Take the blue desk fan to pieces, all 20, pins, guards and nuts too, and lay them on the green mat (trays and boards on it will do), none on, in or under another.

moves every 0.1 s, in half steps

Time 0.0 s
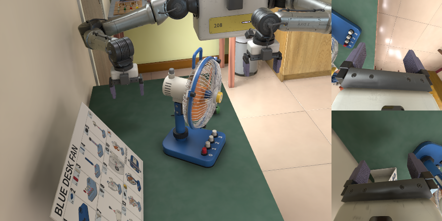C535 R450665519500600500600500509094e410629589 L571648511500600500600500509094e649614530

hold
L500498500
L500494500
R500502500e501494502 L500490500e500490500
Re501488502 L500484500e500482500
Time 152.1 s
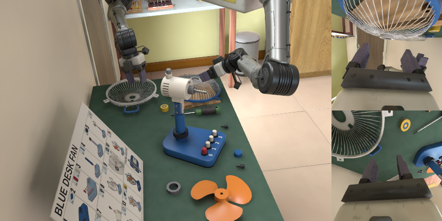C535 R455672555514597481592480467047e434610642 L529681578430554547441493420080e575636478

R500450500e498454501 L498448501e499454498
R500448500e498452501 L500446500e499454498
R500450500e498454501 L500450500e499456498
R500456500e500458500 L500458500e500458500
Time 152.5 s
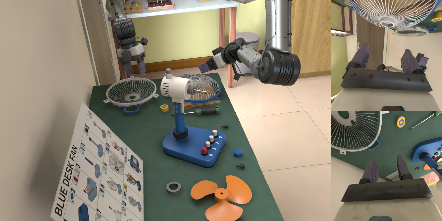C535 R455661555514597481592480467047e434600642 L528670578430554547441493420080e575627478

R500458500e500458500 L500458500e500458500
R500460500e500458500 L500458500e502458499
R500460500e500458500 L500458500e502458499
R500460500e500460500 L500462500e500458500
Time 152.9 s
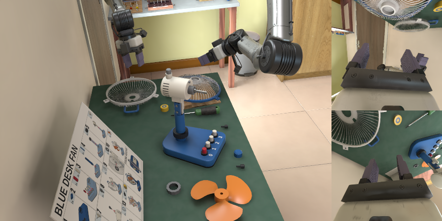C535 R455654555514597481592480467047e434592642 L528662578430554547441493420080e575618478

R500468500e502462499 L500470500e501460502
R500482500e503474498 L500482500e501472502
hold
hold
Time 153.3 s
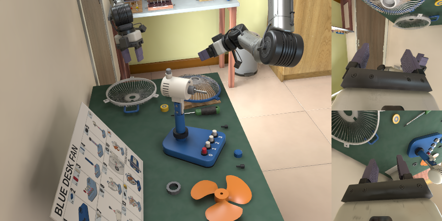C535 R455648555514597481592480467047e434586642 L528657578430554547441493420080e575612479

hold
hold
hold
B502504500
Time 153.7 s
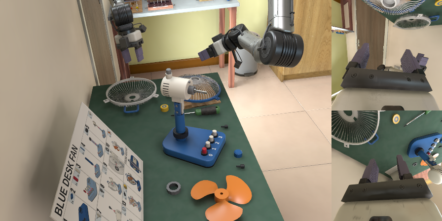C535 R455648555514597481592480467047e434586642 L528657578430554547441493420080e575612479

B507512502
B514524503
B520536505
B525545506
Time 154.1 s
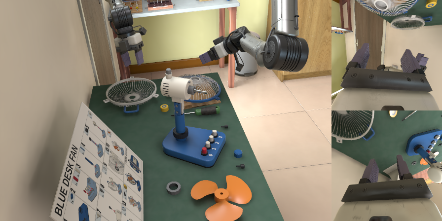C535 R456648545514597481593480468047e434586631 L529657568429554546442493419080e577613469

R502500496 B529551507
B532556507
B533558507
B533556507
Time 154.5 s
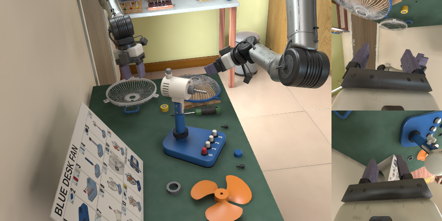C535 R460648516515597482593480470047e436586603 L532657541428554545443493418080e582612443

B531552507
B528547507
B524539506
B518529504
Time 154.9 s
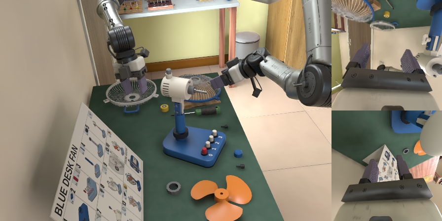C535 R463648490515597482594480472047e437586577 L535657517428554543445493417080e586612420

B511518502
hold
hold
hold
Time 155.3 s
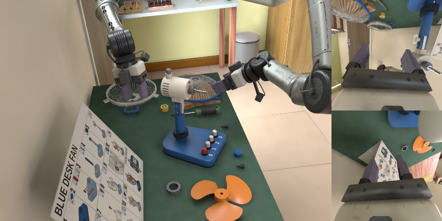C535 R463648485515597482594480472047e437586571 L535657512427554543445493417080e587612415

hold
hold
hold
hold
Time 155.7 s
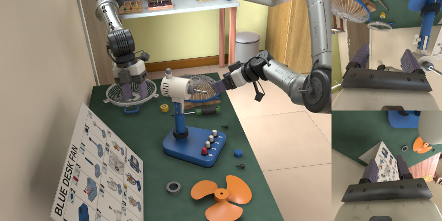C535 R463648485515597482594480472047e437586571 L535657512427554543445493417080e587612415

R506488503510518485489 L503502494500518493495
R513472506522538469500 L505506485500536488500
R518454508530554460500 L508508461501554495500
R525442511537558456500 L514510444504564507500
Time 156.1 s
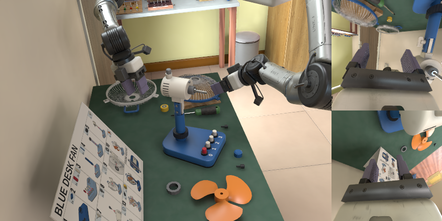C535 R465643486529595489580470448042e437586571 L536658509441556558428496431079e581603408

R530440513541556456500 L519510436503562526500
R529442511541550458500 L518512439503554537500
R530444513541546458500e495490496 L518516448499548547500
R529442514543544459500 L514518453496542553500e627534533
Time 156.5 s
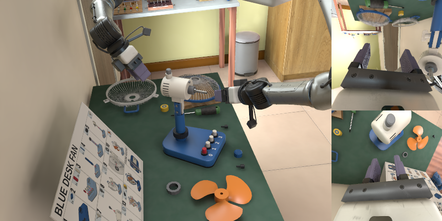C535 R471632488552585499548469418036e437585570 L539660497456545578410480461075e599597403

R523438512548542459500 L506520455494538561500e598538543
R518438511550538458500 L492518458492536574500
R515446510545530462500 L482522464488536583500
R514464508534520471500 L467524471484536592500
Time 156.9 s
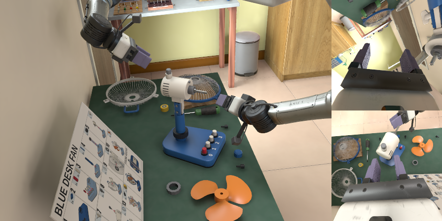C535 R476619491578563506513494401036e436583570 L539665487462528588427432491075e614606412

R512480505522510483500 L454526476481534599500
R506494503511504491500 L442528480477532601500
L434530485475530602500
L427528489473530601500
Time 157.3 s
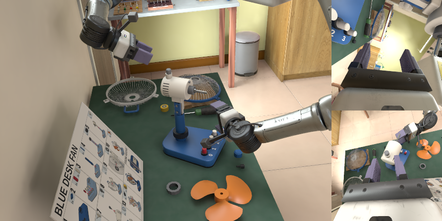C535 R477616492583555509508504400036e436584569 L527671483468516593491401514075e608617422

L422528492473530601500
L422526492473532601500
L423526494472532599500
L430524494471532598500
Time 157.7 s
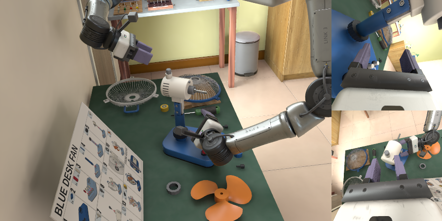C535 R477616492583555509508504400036e436584569 L511676481479515597562426525075e590626431

L437522495472534597500
L447518496472534592500
L460514498476530578500
L473512502482524557500
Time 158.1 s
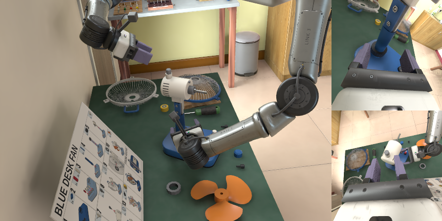C535 R477616492583555509508503400036e436584569 L500680480490522597598483514075e575627436

L483508503489516536500
L490504503
hold
hold
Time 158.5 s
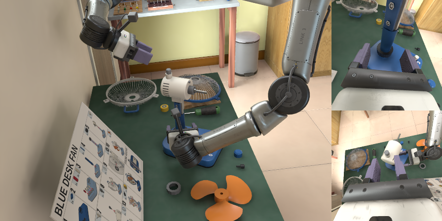C535 R477616492583555509508503400036e436584569 L498681481493526596600500507075e571627437

hold
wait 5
R498498501
hold
hold
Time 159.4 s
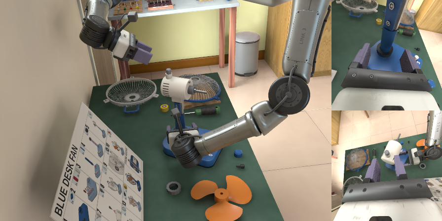C535 R477616492583555509508503400036e436584570 L498681481493526596600500508075e571627437

hold
R508508502499500498500 L499506522
R516516504498500497500 L497510543498500501500
R524524509496500493500 L497514559
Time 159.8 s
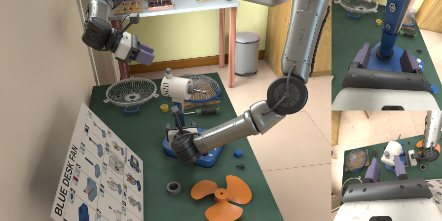C535 R479618493584554508508502400036e437585570 L497682487493526596600500508075e571628439

R524526509496502493500 L498516557500500500460
R523524508496502493500 L496514546500500500460
R520520507499500494500 L497508532500500500460
R514514504498500497500 L499504514
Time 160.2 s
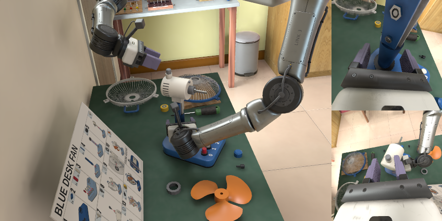C535 R484623494587550507508500400036e439589572 L497685495493526596600500508071e569630444

R510510501498500497500
L498500501500500500460
L498500501500500500460
R500500500 L500500500500500500460
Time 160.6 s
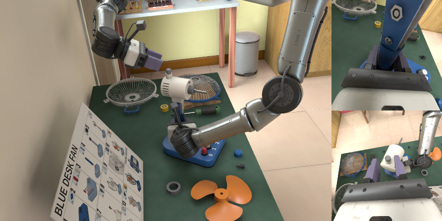C535 R485624494587549506507499400036e439591573 L497685495493526596600500508035e569630445

L502500499500500500461
hold
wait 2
R514510501
R527518503501500502500
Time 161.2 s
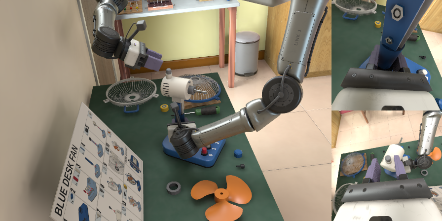C535 R485624494587549506507499400036e440591573 L497685495493526596600500508034e569630445

R536522502
R536520502500500500464
R531516501
R522512501
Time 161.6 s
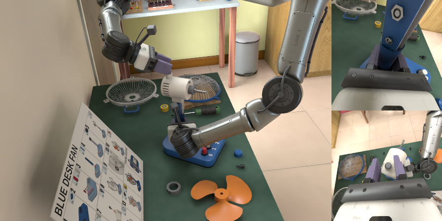C535 R492628495587549506508499400030e441594572 L497685495493526596600500508034e569630445

hold
hold
hold
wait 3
R502490499
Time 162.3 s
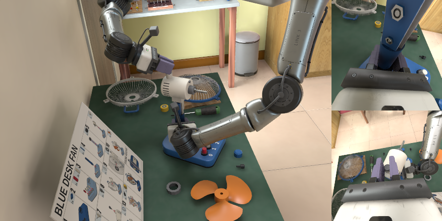C535 R493629495587549506508499400016e442595572 L497685495493526596600500508034e569630445

R502478499
R500468500
R498464501
R500458500
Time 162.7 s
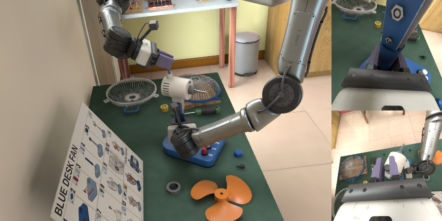C535 R493624495587549506507499400016e440593573 L497685495493526596600500508034e569630445

R496462498497498502500
R473494490474484510500
R448536482451468519500e498494485
R432572479439454526500
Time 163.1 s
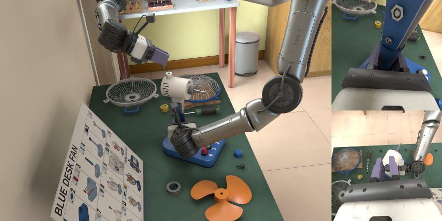C535 R488622493582556506519483403016e439590571 L497685495493526596600500508034e569630445

R428592484436448532500
R431602491440448532500
R432606498445448534500
R437610499451446535500
